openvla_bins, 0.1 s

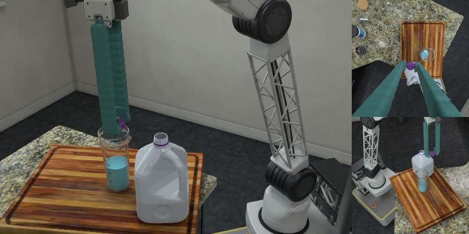R -151 6 1001, 2 87 49, 23 -48 84, 40. Camera 849, -1 -87 -49

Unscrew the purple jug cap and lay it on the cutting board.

116 139 132 128 128 128 42
